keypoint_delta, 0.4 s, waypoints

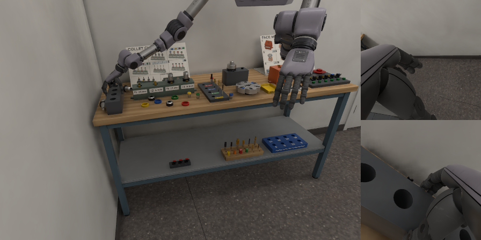R -416 466 1183, 0 100 0, -98 0 -18, 74, tips 15 3 125, 25 92 126, 5 92 125, -11 40 60, -27 38 54. L 300 272 596, 0 100 0, 57 0 82, 96, tips 15 12 123, 26 -105 124, 5 -106 125, -16 -106 122, -40 -102 103. Base. Camera 1357, -2 49 87, 100 5 0

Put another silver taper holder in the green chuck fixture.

R509500496484500498512500502t503543493i498477499m500477496r500501497l500502497 L500500500 B500500500
